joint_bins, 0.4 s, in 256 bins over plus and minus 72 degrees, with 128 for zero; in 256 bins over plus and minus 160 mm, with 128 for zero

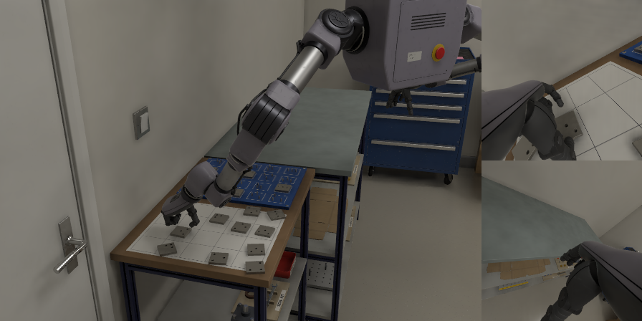R joints -41 69 129 16 -45 58, 362 -401 196, 0 0 -100, 100 0 0, 96, tips 15 -12 123, 26 105 124, 5 106 125, -16 106 122, -40 102 103. L joints -49 54 83 -17 -16 114, 222 619 30, 10 -12 -99, -68 -73 2, 37, tips 15 -11 115, 24 -82 116, 5 -44 74, -11 -40 66, -27 -38 59. Torso joints 653. Base. Camera -1032 1054 809, 82 -42 -40, -47 -88 -2

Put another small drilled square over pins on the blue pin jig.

128 127 128 128 128 127 255 128 128 128 128 128 128 128 128 128 128 128 128 128 128 128 130 126 125 129 129 126 99 128 128 128 128 128 128 128 128 128 128 128 128 128 128 128 128 128 128 128
